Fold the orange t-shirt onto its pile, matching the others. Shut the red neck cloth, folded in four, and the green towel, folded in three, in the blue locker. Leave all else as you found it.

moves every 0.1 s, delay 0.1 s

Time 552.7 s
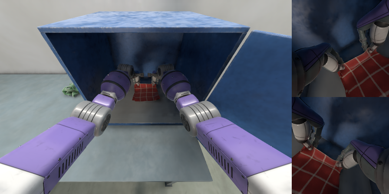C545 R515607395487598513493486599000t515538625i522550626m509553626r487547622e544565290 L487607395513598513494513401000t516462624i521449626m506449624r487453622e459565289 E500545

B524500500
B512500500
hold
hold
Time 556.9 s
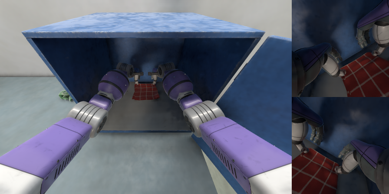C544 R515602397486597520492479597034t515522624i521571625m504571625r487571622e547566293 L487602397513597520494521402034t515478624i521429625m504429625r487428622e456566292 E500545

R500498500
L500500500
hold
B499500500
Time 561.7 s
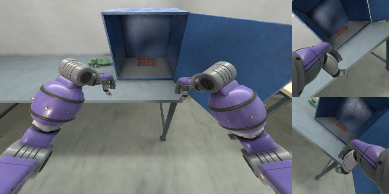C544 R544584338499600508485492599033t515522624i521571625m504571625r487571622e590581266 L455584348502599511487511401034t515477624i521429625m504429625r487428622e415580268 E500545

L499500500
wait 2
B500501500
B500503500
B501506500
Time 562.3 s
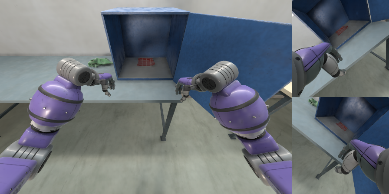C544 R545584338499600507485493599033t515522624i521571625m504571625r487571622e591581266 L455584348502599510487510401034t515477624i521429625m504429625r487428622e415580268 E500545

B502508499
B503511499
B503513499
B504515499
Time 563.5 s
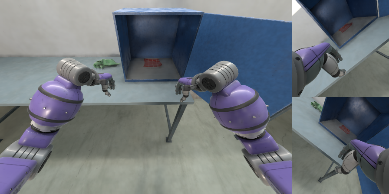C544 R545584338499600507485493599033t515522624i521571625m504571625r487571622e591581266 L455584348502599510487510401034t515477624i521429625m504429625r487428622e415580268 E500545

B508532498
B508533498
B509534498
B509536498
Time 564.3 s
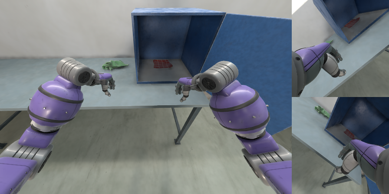C544 R545584338499600507485493599033t515522624i521571625m504571625r487571622e591581266 L455584348502599510487510401034t515477624i521429625m504429625r487428622e415580268 E500545

B510540498
B510540497
B510539497
B511539497
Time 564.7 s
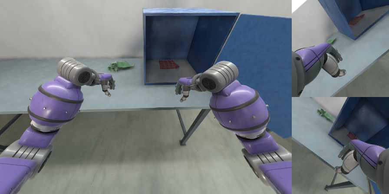C544 R545584338499600507485493599033t515522624i521571625m504571625r487571622e591581266 L455584348502599510487510401034t515477624i521429625m504429625r487428622e415580268 E500545

B511540497
B510540498
B510540498
B510540497
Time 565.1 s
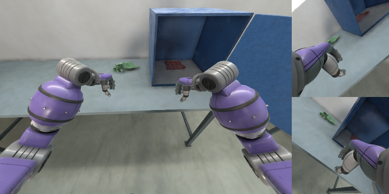C544 R545584338499600507485493599033t515522624i521571625m504571625r487571622e591581266 L455584348502599510487510401034t515477624i521429625m504429625r487428622e415580267 E500545

B510539497
B510538498
B510538498
B510538497
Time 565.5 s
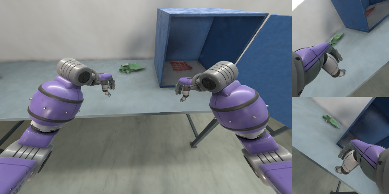C544 R545584338499600507485493599033t515522624i521571625m504571625r487571622e591581266 L455584348502599510487510401034t515477624i521429625m504429625r487428622e415580268 E500545

B509536497
B509535498
B509533498
B509533498
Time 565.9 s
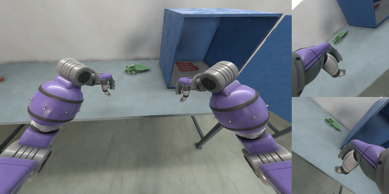C544 R545584338499600507485493599033t515522624i521571625m504571625r487571622e591581266 L455584348502599510487510401034t515477624i521429625m504429625r487428622e415580268 E500545

B508531498
B507529498
B507527498
B507526498
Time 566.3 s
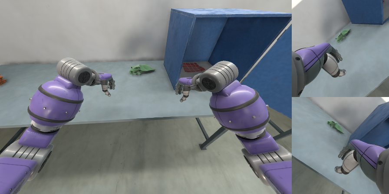C544 R545584338499600507485493599033t515522624i521571625m504571625r487571622e591581266 L455584348502599510487510401034t515477624i521429625m504429625r487428622e415580268 E500545

B506523498
B505522499
B505520499
B505518499
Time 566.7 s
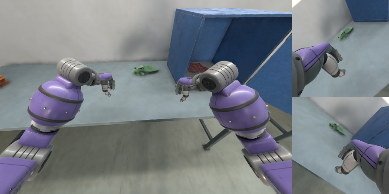C544 R545584338499600507485493599033t515522624i521571625m504571625r487571622e591581266 L455584348502599510487510401034t515477624i521429625m504429625r487428622e415580267 E500545

B504516499
B503513499
B503511499
B502509499
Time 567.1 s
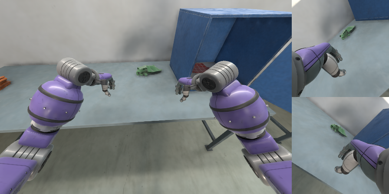C544 R545584338499600507485493599033t515522624i521571625m504571625r487571622e591581266 L455584348502599510487510401034t515477624i521429625m504429625r487428622e415580267 E500545

B502506500
B501504500
hold
B505502499
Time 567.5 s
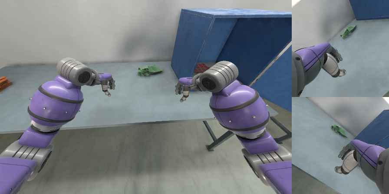C544 R545584338499600507485493599033t515522624i521571625m504571625r487571622e591581266 L455584348502599510487510401034t515477624i521429625m504429625r487428622e415580268 E500545

B515506496
B527510493
B539515490
B547518488
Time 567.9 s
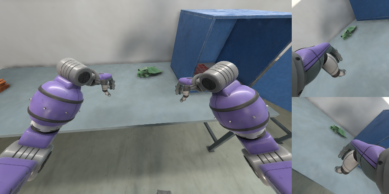C544 R545584338499600507485493599033t515522624i521571625m504571625r487571622e590581267 L455584348502599511487511401034t515477624i521429625m504429625r487428622e414580269 E500545

B553520486
B557521485
B559521485
B558521485
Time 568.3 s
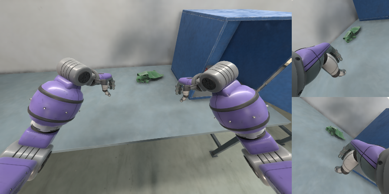C544 R545584338499600507485493599033t515522624i521571625m504571625r487571622e591581266 L455584348502599510487511401034t515477624i521429625m504429625r487428622e415580268 E500545

B553519486
B547517487
B537514490
B526510493
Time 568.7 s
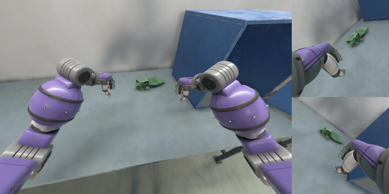C545 R545584338499600507485493599033t515522624i521571625m504571625r487571622e591581265 L455584347502599510487510401034t515477624i521429625m504429625r487428622e415580267 E500545

B515506496
hold
hold
hold
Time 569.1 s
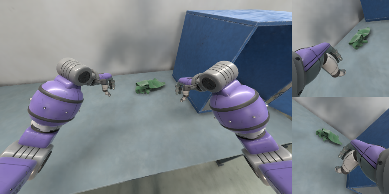C545 R545584338499600507485493599033t515522624i521571625m504571625r487571622e591581265 L455584347502599510487510401034t515477624i521429625m504429625r487428622e415580267 E500545

hold
hold
hold
hold
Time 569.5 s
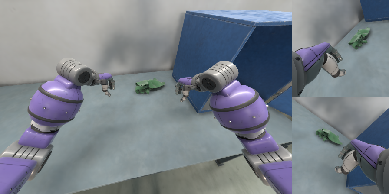C544 R545584338499600507485493599033t515522624i521571625m504571625r487571622e591581266 L455584348502599510487510401034t515477624i521429625m504429625r487428622e415580267 E500545

L505502502503500500500
L512504506506499500500
L519506510508498499500
L524508512511498499500
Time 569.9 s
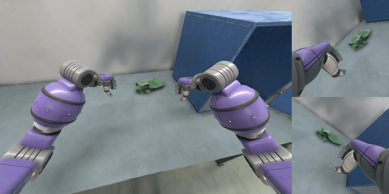C544 R545584338499600507485493599033t515522624i521571625m504571625r487571622e591581266 L457585349502599514488514402034t515477624i521429625m504429625r487428622e416582267 E500545

L525510513512498499500
L526510513512498499500
L526509514513498499500
L525510513513497500500
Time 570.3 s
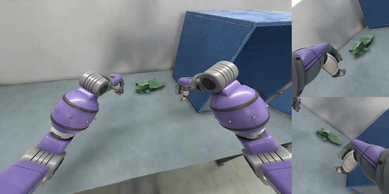C544 R545584338499600507485493599033t515522624i521571625m504571625r487571622e591581266 L468588355502595530491531405034t515477624i521429625m504429625r487428622e423587266 E500545

L525510513512497500500
L526510513512498499500
L525509514513498499500
L526511514513498499500
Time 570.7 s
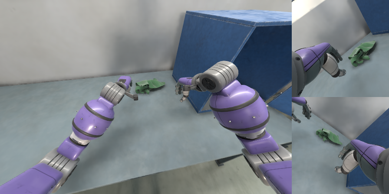C544 R545584338499600507485493599033t515522624i521571625m504571625r487571622e591581266 L479592362502588547495547412034t515477624i521429625m504429625r487428622e433592264 E500545

L526511513513497499500e522507497
L526510513513497499500e516502502
L526510514513498499500e513498506
L524510514512498500500e517499506
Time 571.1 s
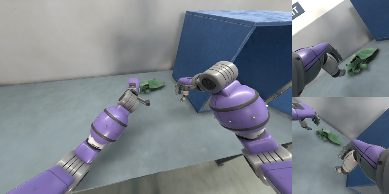C544 R545584338499600507485493599033t515522624i521571625m504571625r487571622e591581266 L490596368500578563499563422034t515477624i521429625m504429625r487428622e442595263 E500545

L521508511510499500500
L514506507507499499500
L507503503
L502501501
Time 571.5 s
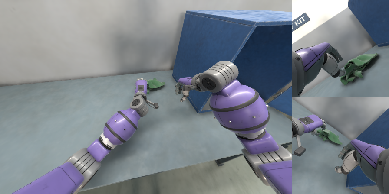C544 R545584338499600507485493599033t515522624i521571625m504571625r487571622e591581266 L499599374499567574501574433034t515477624i521429625m504429625r487428622e450595264 E500545

hold
hold
L500501504
L499503508
L499505513
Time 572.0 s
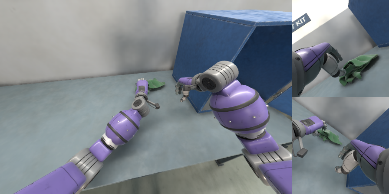C544 R545584338499600507485493599033t515522624i521571625m504571625r487571622e591581266 L499600375499567574501574433034t515477624i521429625m504429625r487428622e451595265 E500545

L500506516
L500506517
L500506518
L500506518500500501500
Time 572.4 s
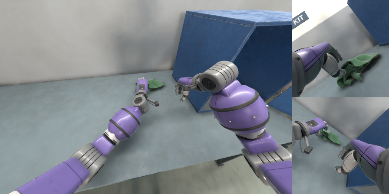C544 R545584338499600507485493599033t515522624i521571625m504571625r487571622e591581266 L499602381499567574501574433034t515477624i521429625m504429625r487428622e454593268 E500545

L500507517
L500506513
L499503509
L499501505
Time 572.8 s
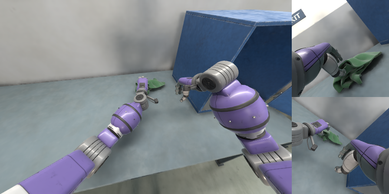C544 R545584338499600507485493599033t515522624i521571625m504571625r487571622e591581266 L499605388499567574500574433034t515477624i521429625m504429625r487428622e457589273 E500545

L500500502
hold
hold
Lt500498500i500502500m500503500r500503500
Lt500496500i500504500m500505500r500505500
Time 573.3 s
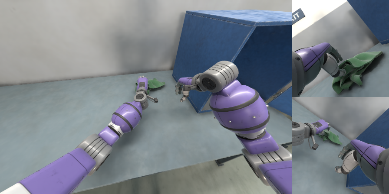C544 R545584338499600507485493599033t515522624i521571625m504571625r487571622e591581266 L499605389499567574500574433033t515477624i521429625m504429625r487428622e458588274 E500545

Lm500505500r500505500
Lt500496500i500504500m500505500r500505500
Lt500497500i500504500m500505500r500505500
Lt500497500i500504500m500505500r500505500
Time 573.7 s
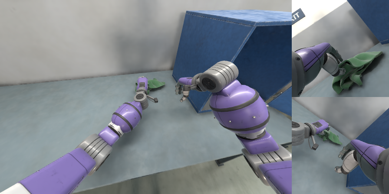C544 R545584338499600507485493599033t515522624i521571625m504571625r487571622e591581266 L499605389499567574500574433024t515473624i521433625m504435625r487435622e458588274 E500545

Lt500497500i500504500m500505500r500505500
Lt500496500i500504500m500505500r500505500
Li500504500m500505500r500505500
Lt500496500i500504500m500506500r500505500
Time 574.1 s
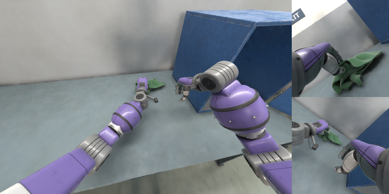C544 R545584338499600507485493599033t515522624i521571625m504571625r487571622e591581266 L499605389499567574500574433014t515469624i521438625m504441626r487441622e458588274 E500545

Lt500496500i500505500m500506500r500506500
Lt500496500i500505500m500506499r500506500
Lt500496500i500505500m500506499r500506500
Lt500495500i500505500m500506500r500506500
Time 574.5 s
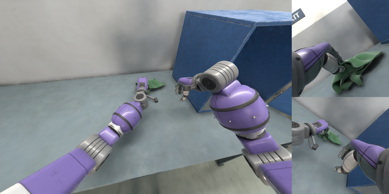C544 R545584338499600507485493599033t515522624i521571625m504571625r487571622e591581266 L499605389499567574500574433005t515466624i521443626m504448625r487448622e458588274 E500545

Lt500495500i500506500
Lt500493499i500507499
Lt500497499i500508498
Lt502479493i499512495m501507496
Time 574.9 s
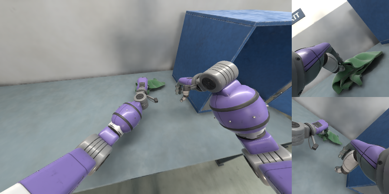C544 R545584338499600507485493599033t515522624i521571625m504571625r487571622e591581266 L499605389499567574500574433003t515466626i521447626m504450627r487453622e458588274 E500545

Lt504463483i498520490m501512493
Lt506452472i497527485m501516490
Lt506453473
hold
hold
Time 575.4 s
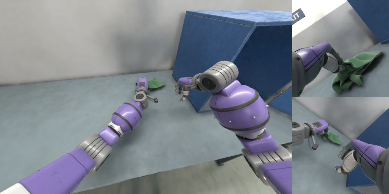C544 R545584338499600507485493599033t515522624i521571625m504571625r487571622e591581266 L499605389499567574500574433000t515464625i521448626m505450627r487453622e458588274 E500545

hold
Lm501517490
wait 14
L500496499
L499491498499500500500
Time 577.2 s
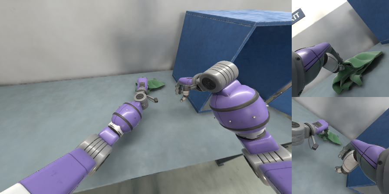C544 R545584338499600507485493599033t515522624i521571625m504571625r487571622e591581266 L499605389499567574500574433000t515464625i521449626m503450627r487453622e458588274 E500545

L499486497498500499500
L499482497497500499500e492497503
L499480497497500500500e491496504
L499481497497500500500
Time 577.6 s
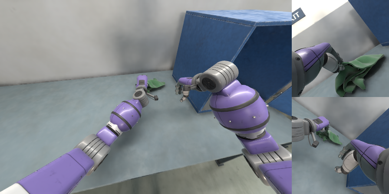C544 R545584338499600507485493599033t515522624i521571625m504571625r487571622e591581266 L499600388499569572501572431000t515464625i521449626m503450627r487453622e456588274 E500545

L499485496
L499488497498500500500
L500494499
hold
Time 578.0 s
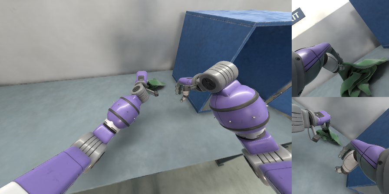C544 R545584338499600507485493599033t515522624i521571625m504571625r487571622e591581266 L498593387499572570501570428000t515464625i521449626m503450627r487453622e453587276 E500545

hold
hold
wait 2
L499492499499500500500
L498482498498500500500
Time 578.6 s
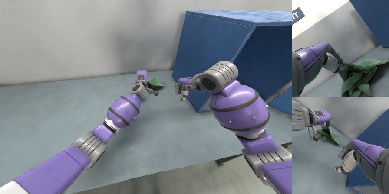C544 R545584338499600507485493599033t515522624i521571625m504571625r487571622e591581266 L498593387499572569501569428000t515464625i521449626m503450627r487453622e454587276 E500545

L496471498497501500500
L495465497496501500500
L494462496495501500500e487484515
L494462495494501500500e482478519
